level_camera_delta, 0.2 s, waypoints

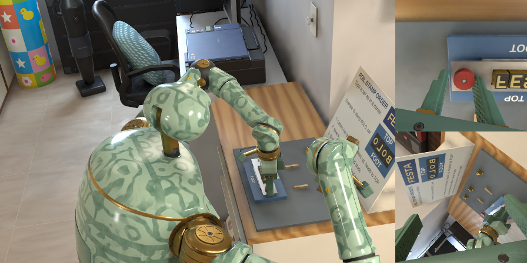R 264 774 987, 30 66 69, -56 71 -44, 110. L 122 1041 1260, 1 100 -1, 12 1 99, 33. Camera 1096, -5 54 84, 100 10 0

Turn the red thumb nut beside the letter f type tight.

R500500500 L499501500500449501499
